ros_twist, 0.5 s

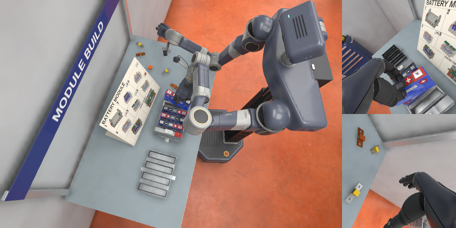R 506 -445 155, -30 -57 -77, 88 -47 0, 96, tips 15 -13 123, 21 106 124, 4 106 125, -13 107 122, -28 104 102. L 432 32 256, 9 -3 -100, -42 -91 -1, 21, tips 14 -30 124, 23 -66 125, 6 -66 125, -11 -43 56, -22 -41 51. Base. Camera 510 481 1244, -4 -33 -94, -100 -3 5

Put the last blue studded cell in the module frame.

right_twist: {linear: {x: 0.000, y: -0.001, z: 0.000}, angular: {x: 0.00, y: 0.00, z: 0.00}}
right_gripper: {position: 0.096}
right_thumb: {thumb_x: 0.000, thumb_y: 0.000, thumb_z: 0.000}
right_index: {index_x: 0.000, index_y: 0.000, index_z: 0.000}
right_middle: {middle_x: 0.000, middle_y: 0.000, middle_z: 0.000}
right_ring: {ring_x: 0.000, ring_y: 0.000, ring_z: 0.000}
right_little: {little_x: 0.000, little_y: 0.000, little_z: 0.000}
left_twist: {linear: {x: -0.009, y: -0.041, z: -0.133}, angular: {x: -0.01, y: -0.01, z: 0.35}}
left_gripper: {position: 0.006}
left_thumb: {thumb_x: 0.000, thumb_y: 0.000, thumb_z: 0.000}
left_index: {index_x: 0.000, index_y: 0.000, index_z: 0.000}
left_middle: {middle_x: 0.000, middle_y: 0.000, middle_z: 0.000}
left_ring: {ring_x: 0.000, ring_y: 0.000, ring_z: 0.000}
left_little: {little_x: 0.000, little_y: 0.000, little_z: 0.000}
cmd_vel: {linear: {x: 0.000, y: 0.000}, angular: {z: 0.000}}
